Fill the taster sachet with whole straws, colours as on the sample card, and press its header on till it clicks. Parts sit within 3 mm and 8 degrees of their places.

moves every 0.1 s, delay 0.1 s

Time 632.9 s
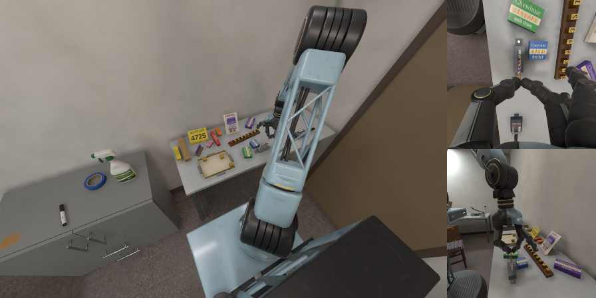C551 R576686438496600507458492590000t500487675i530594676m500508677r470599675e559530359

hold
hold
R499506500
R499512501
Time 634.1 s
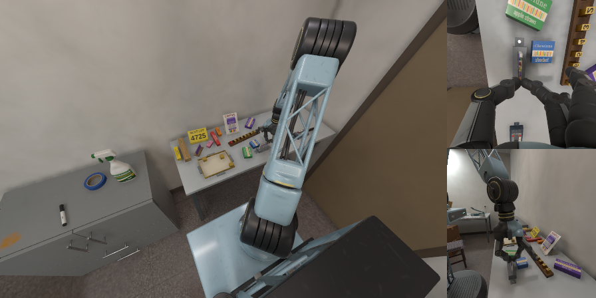C551 R576700438496600507458492590000t500487675i530594676m500508677r470599675e561537366

R500507500
hold
hold
hold
Rt500505498m500492497r500499500
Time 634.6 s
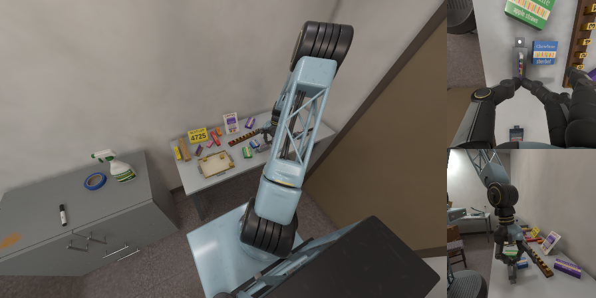C551 R576701438496600507458492590000t500487675i530594676m500508677r470599675e562538367

R500501500t500502499m500497499
Rt500499500m500501500r500501500
Rr500501500
R500497499t500499500m500501500
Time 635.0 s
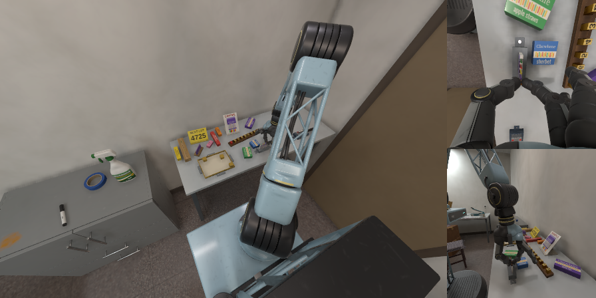C551 R576702438496600507458492590000t500486675i530594676m500510678r470599675e562538368

R500494499t500499500
R500488500t500497500m500503500
R498483500t500492500i500510495m500509500r500508495
R492479500501498500500t500492500i500519489m500509500r500514491
